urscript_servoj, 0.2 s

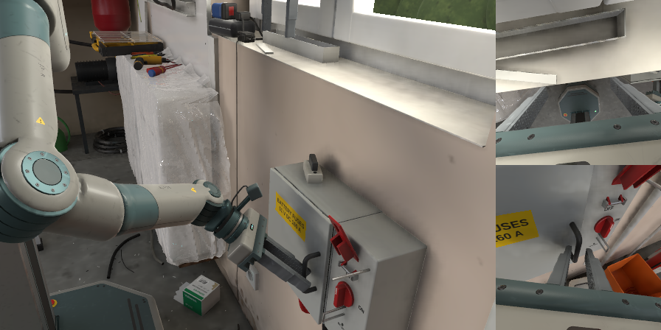R joints -11 59 -29 108 -16 -56 95, 493 -558 807, 68 -40 -61, -51 -86 1, 28. L joints 97 0 -81 67 93 -101 68, 655 -84 1223, 0 0 -100, 0 -100 0, 128. Torso joints 843. Camera 135 -1107 1369, 35 83 -43, 92 -39 1
servoj([-0.1987, 1.0291, -0.5119, 1.8877, -0.2729, -0.9780, 1.6508]) # right
rq_move(199) # right
servoj([1.6976, 0.0084, -1.4144, 1.1716, 1.6265, -1.7637, 1.1797]) # left
rq_move(0) # left
set_torso([0.843])

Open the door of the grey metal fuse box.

servoj([-0.1975, 1.0293, -0.5124, 1.8858, -0.2704, -0.9768, 1.6499]) # right
rq_move(255) # right
servoj([1.6976, 0.0075, -1.4146, 1.1696, 1.6264, -1.7638, 1.1789]) # left
